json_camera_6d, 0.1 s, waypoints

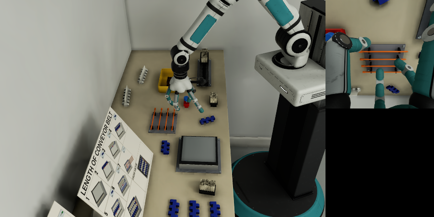R 86 -26 1531, 6 77 63, -87 35 -35, 62, tips 0 -39 146, 111 -36 131, 23 31 147, -23 32 147, -113 -36 129. Base. Camera 1056, -6 -78 -62
{"arm": {"position": [0.086, -0.026, 1.531], "rotation": [0.489, 0.529, -0.694, -0.870, 0.351, -0.346], "gripper": 0.062, "thumb": [0.000, -0.039, 0.146], "index": [0.111, -0.036, 0.131], "middle": [0.023, 0.031, 0.147], "ring": [-0.023, 0.032, 0.147], "little": [-0.113, -0.036, 0.129]}, "base": [0.000, 0.000, 0.000]}

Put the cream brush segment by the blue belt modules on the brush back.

{"arm": {"position": [0.103, 0.038, 1.451], "rotation": [0.665, 0.436, -0.606, -0.744, 0.455, -0.489], "gripper": 0.061, "thumb": [0.000, -0.040, 0.146], "index": [0.113, -0.036, 0.129], "middle": [0.023, 0.031, 0.146], "ring": [-0.023, 0.032, 0.147], "little": [-0.114, -0.037, 0.128]}, "base": [0.000, 0.000, 0.000]}
